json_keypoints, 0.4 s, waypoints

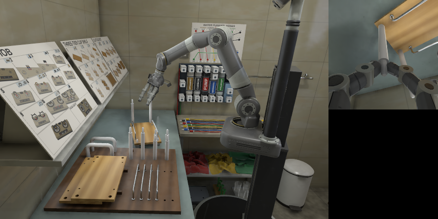R 671 -88 215, 30 4 -95, 4 100 5, 5, tips 0 -15 176, 30 95 176, 0 14 178, -30 94 176. Camera 68 1226 647, 34 -88 -33, -93 -37 3
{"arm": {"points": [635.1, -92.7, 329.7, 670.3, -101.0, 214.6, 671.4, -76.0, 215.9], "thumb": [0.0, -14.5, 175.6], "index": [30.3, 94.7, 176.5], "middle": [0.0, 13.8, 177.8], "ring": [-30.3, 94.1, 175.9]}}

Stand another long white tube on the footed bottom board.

{"arm": {"points": [634.5, -92.0, 317.3, 669.9, -98.7, 202.4, 670.7, -78.8, 203.2], "thumb": [0.0, -4.8, 172.0], "index": [30.3, 94.7, 176.6], "middle": [0.0, -1.0, 171.5], "ring": [-30.3, 94.2, 175.8]}}
